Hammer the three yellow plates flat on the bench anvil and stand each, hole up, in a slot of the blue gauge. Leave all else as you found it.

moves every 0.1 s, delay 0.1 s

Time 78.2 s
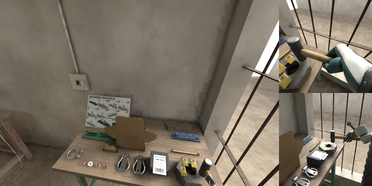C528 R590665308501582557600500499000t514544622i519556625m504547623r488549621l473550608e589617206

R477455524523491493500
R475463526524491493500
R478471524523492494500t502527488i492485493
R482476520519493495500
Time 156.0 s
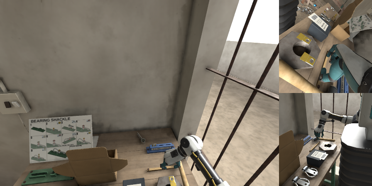C528 R547672340500600502400500492026t516518606i517575607m506543574r490540566l479539560e584626267

hold
hold
R500500499
R501506492
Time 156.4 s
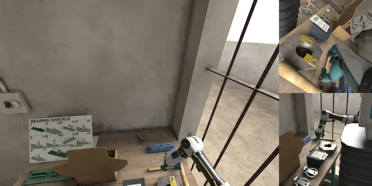C528 R548673339500600500400500492026t516518606i517575607m506543574r490540566l479539560e585625266

R501514485
R500517484
R500516488
R500514493
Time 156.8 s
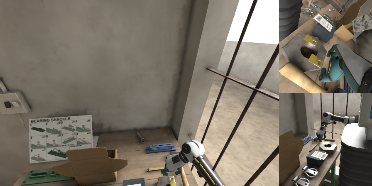C528 R548678334500600500400500492026t516518606i517575607m506543574r490540566l479539560e585626262

R499512496
R499507499
hold
hold
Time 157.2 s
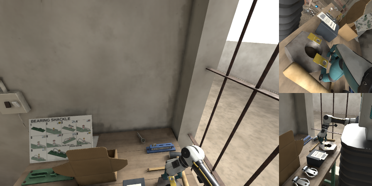C528 R548683332500600500400500492026t516518606i517575607m506543574r490540566l479539560e584628260

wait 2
R499499500
R499500500
hold
R499500499
hold
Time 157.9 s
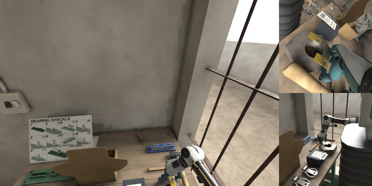C528 R548684333500600500400500492026t516518606i517575607m506543574r490540566l479539560e584628260

R499500499t500504500i500495500
hold
hold
Rt501502500i501496500
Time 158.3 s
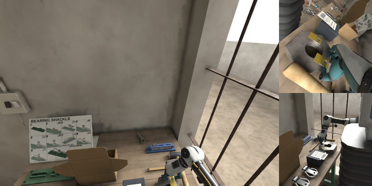C528 R548684333500600500400500492020t516522606i517571607m506543574r490540566l479539560e584628260

Ri501496501
Ri500496501
Rt500503501i500496501
Rt500504500i500495500
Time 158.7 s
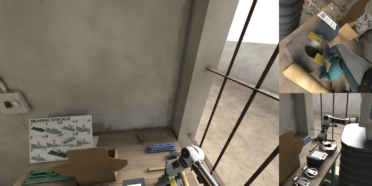C528 R548684333500600500400500492017t517523606i517567607m506543574r490540566l479539560e584628260

Rt500504500
Rt500501499i500498499
Rt500504498i501496498m500500497r500500497l500500498
Rl501500497
Rm500500497r500500497
Ri501495499m500500497r500500497l501501497
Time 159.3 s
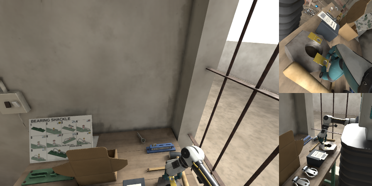C528 R548684333500600500400500492015t517525607i518566608m506543572r490540564l479539558e584628260

hold
Rm500500497r500500497l500500498
Rm500500497r500500497l500500498
hold
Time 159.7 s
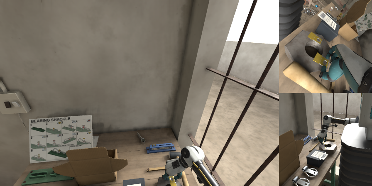C528 R548684333500600500400500492015t517525607i518566608m506543568r490540561l479540555e584628260

R499497500
R499495501m500501498r500501499l500501499
R498492502
R498489503
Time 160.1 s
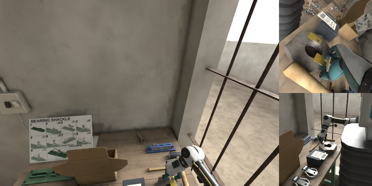C528 R548683333500600500400500492015t517525607i518567608m506544566r490540559l479540553e584628260

R499485504r500501499l500501499
R499482506
R498479508
R498476511500500501500
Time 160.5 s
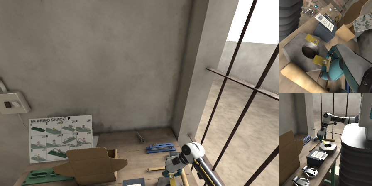C528 R548678335500600500400500492015t517526607i518567609m506544565r490541558l478541552e586626262

R498477513
R498481514
R498488511
hold
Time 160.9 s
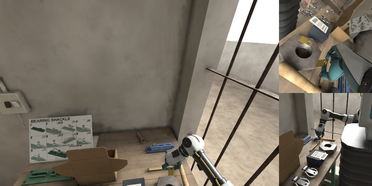C528 R548669340499600500400499492015t517526607i518567609m506544565r490542558l478541552e586624267

hold
hold
hold
R497498511503499498500t500504499i501492497r499501500
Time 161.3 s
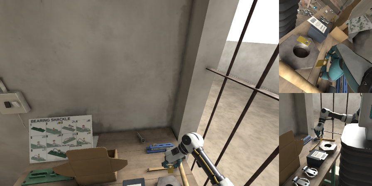C528 R547668341499600500400499492015t517526607i518567609m506544565r490542558l478541552e585624269

R495498525507498497500t500506498i501490495r499501499
R492497539510498495500t500507497m500500499l500500499
R492498548513497494500
R491497555515497493500m500501498r500501499
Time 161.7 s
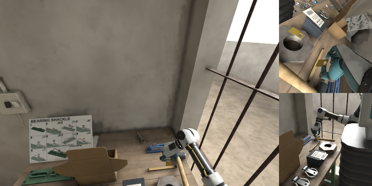C528 R546668356505599513401506489015t517525607i517566608m506544564r490542557l478541551e574626278

R491498557515497493500
R492501555512497494500
R493504552509498496500
R494506542505499497500
